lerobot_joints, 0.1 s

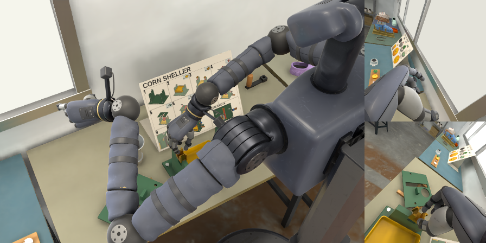R joints 72 3 -103 94 65 -41 14, 363 182 986, -5 0 -100, 9 100 -1, 7, tips 15 31 124, 15 61 125, 7 43 74, -10 41 66, -21 39 59. L joints 3 62 3 128 13 -79 129, 537 440 1221, 83 -15 -53, -18 -98 0, 51, tips 15 -2 125, 15 -93 125, 6 -44 74, -10 -40 66, -22 -39 60. Torso joints 860. Base. Camera -298 645 2071, 53 -37 -76, -57 -82 1
{"right_j1.pos": 71.8, "right_j2.pos": 3.4, "right_j3.pos": -103.1, "right_j4.pos": 93.7, "right_j5.pos": 64.7, "right_j6.pos": -41.4, "right_j7.pos": 13.9, "right_grip.pos": 7, "right_thumb_x.pos": 15.3, "right_thumb_y.pos": 30.7, "right_thumb_z.pos": 124.1, "right_index_x.pos": 15.4, "right_index_y.pos": 61.1, "right_index_z.pos": 125.4, "right_middle_x.pos": 6.7, "right_middle_y.pos": 43.4, "right_middle_z.pos": 73.9, "right_ring_x.pos": -9.9, "right_ring_y.pos": 40.6, "right_ring_z.pos": 66.2, "right_little_x.pos": -21.2, "right_little_y.pos": 39.1, "right_little_z.pos": 59.4, "left_j1.pos": 2.7, "left_j2.pos": 61.6, "left_j3.pos": 3.0, "left_j4.pos": 128.1, "left_j5.pos": 13.0, "left_j6.pos": -78.9, "left_j7.pos": 129.0, "left_grip.pos": 54, "left_thumb_x.pos": 14.8, "left_thumb_y.pos": -1.8, "left_thumb_z.pos": 124.5, "left_index_x.pos": 14.8, "left_index_y.pos": -92.6, "left_index_z.pos": 125.1, "left_middle_x.pos": 6.2, "left_middle_y.pos": -43.7, "left_middle_z.pos": 74.3, "left_ring_x.pos": -9.8, "left_ring_y.pos": -39.9, "left_ring_z.pos": 66.2, "left_little_x.pos": -21.5, "left_little_y.pos": -38.9, "left_little_z.pos": 59.7, "t1.pos": 860.0, "forward.pos": 0.0, "left.pos": 0.0, "turn_left.pos": 0.0}

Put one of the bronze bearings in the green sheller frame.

{"right_j1.pos": 71.4, "right_j2.pos": 3.2, "right_j3.pos": -103.8, "right_j4.pos": 95.0, "right_j5.pos": 59.1, "right_j6.pos": -42.0, "right_j7.pos": 17.3, "right_grip.pos": 2, "right_thumb_x.pos": 15.3, "right_thumb_y.pos": 33.7, "right_thumb_z.pos": 124.1, "right_index_x.pos": 16.4, "right_index_y.pos": 56.1, "right_index_z.pos": 125.4, "right_middle_x.pos": 6.6, "right_middle_y.pos": 43.4, "right_middle_z.pos": 74.1, "right_ring_x.pos": -9.9, "right_ring_y.pos": 40.6, "right_ring_z.pos": 66.3, "right_little_x.pos": -21.5, "right_little_y.pos": 39.0, "right_little_z.pos": 59.7, "left_j1.pos": 2.9, "left_j2.pos": 61.6, "left_j3.pos": 2.9, "left_j4.pos": 128.1, "left_j5.pos": 13.1, "left_j6.pos": -79.0, "left_j7.pos": 129.0, "left_grip.pos": 54, "left_thumb_x.pos": 15.4, "left_thumb_y.pos": -2.1, "left_thumb_z.pos": 124.8, "left_index_x.pos": 14.7, "left_index_y.pos": -91.8, "left_index_z.pos": 125.1, "left_middle_x.pos": 6.3, "left_middle_y.pos": -43.7, "left_middle_z.pos": 74.6, "left_ring_x.pos": -9.9, "left_ring_y.pos": -40.0, "left_ring_z.pos": 66.1, "left_little_x.pos": -21.3, "left_little_y.pos": -38.9, "left_little_z.pos": 59.7, "t1.pos": 859.6, "forward.pos": 0.0, "left.pos": 0.0, "turn_left.pos": 0.0}
